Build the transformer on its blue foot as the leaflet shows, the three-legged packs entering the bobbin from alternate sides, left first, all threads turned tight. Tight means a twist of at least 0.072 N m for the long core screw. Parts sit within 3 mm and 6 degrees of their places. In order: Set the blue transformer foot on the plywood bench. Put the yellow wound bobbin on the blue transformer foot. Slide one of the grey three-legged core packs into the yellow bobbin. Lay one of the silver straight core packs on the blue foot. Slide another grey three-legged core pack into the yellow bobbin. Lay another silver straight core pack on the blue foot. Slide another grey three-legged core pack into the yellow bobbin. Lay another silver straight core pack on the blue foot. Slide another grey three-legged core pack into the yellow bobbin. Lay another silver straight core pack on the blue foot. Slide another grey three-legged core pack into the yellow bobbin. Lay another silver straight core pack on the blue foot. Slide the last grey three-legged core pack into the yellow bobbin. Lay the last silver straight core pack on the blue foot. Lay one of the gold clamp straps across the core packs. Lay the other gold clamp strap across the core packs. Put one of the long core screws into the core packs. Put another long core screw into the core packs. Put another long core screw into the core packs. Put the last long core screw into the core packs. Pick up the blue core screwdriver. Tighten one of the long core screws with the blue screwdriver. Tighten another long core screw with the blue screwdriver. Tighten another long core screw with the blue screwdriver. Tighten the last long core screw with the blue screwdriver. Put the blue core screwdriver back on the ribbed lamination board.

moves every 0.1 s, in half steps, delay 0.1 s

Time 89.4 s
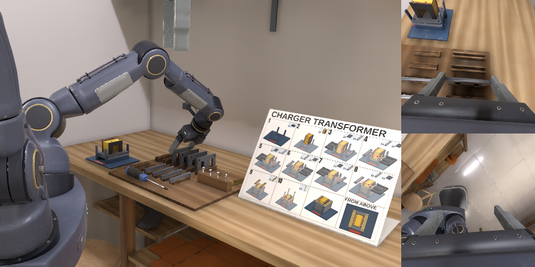C514 R490510404500600500521500402110e417479399 L484611606452577543568500574096e463523537

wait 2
L498474499
L498448499
L498434499
L488436501497500496500
L460452508489500487500
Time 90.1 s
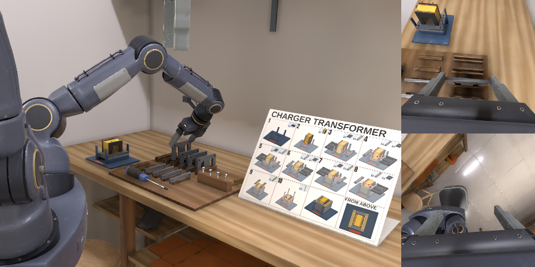C514 R490510404500600500521500402110e417479399 L484601606453577543568500574096e459516536

L428468516478500477500
L404484523466500466500
L392490529459498458500
L390494537458498455500
L393494543461498459500
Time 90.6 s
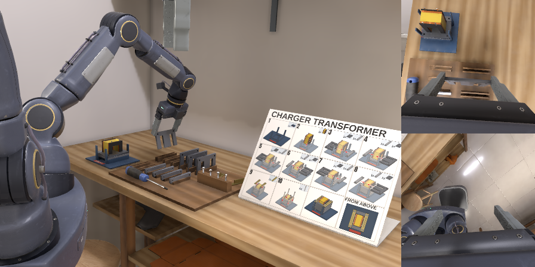C514 R490510404500600500521500402110e417479399 L462596612477595519568501574096e431500549

L393490547465498463500
L394488550470500466500
L394488550473500470500
L390488553477500472500
L390494548478500473500
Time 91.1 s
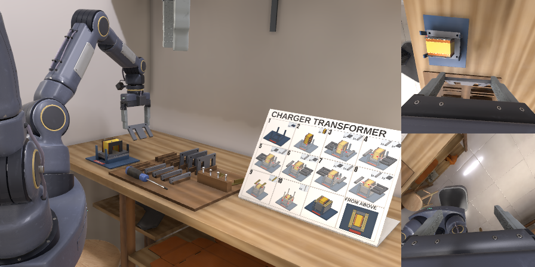C514 R490510404500600500520500402110e417479399 L435594625508599490567502574096e412503564

L390500545477500474500
L385512541477498474500
L390528532478498473500
L404554514480500474500
L427572497481500476500
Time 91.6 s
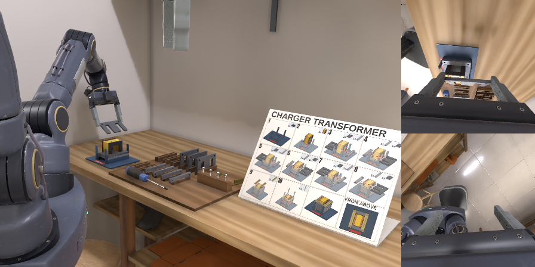C514 R490510404500600500521500402110e417479399 L406598637532590470567500574096e396524581

L455570487484500483500
L474554484490500488500
L492526489497500494500
hold
L499498497
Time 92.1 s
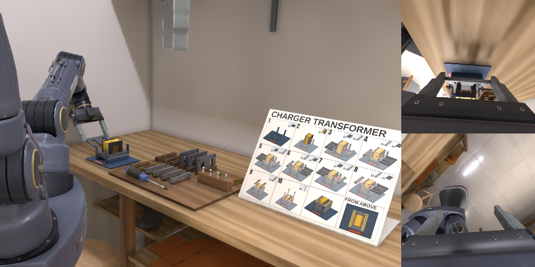C514 R490510404500600500521500402110e417479399 L397612634543582462567499574096e390535586

hold
L502498496
L506502494498506499500
L513506489497510501500
L514506487
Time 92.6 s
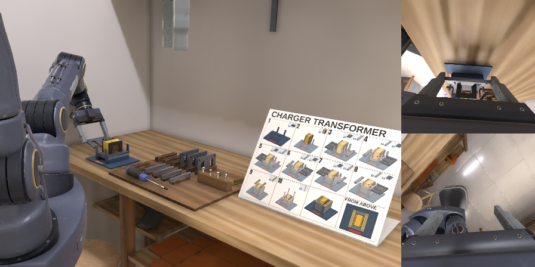C514 R490510404500600500521500402110e417479399 L399613634541582460570500571096e391536586

L514504487500502500500
L509500491
L506498497
L503500495500494500500
L503502490500490500500
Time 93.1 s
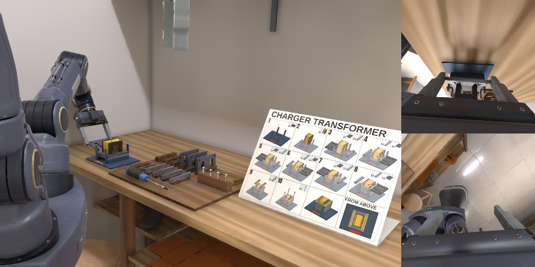C514 R490510404500600500521500402110e417479399 L401614632541582460570500572096e392534586

L500506491
L498512495
L496518498
L496516498
L498510499
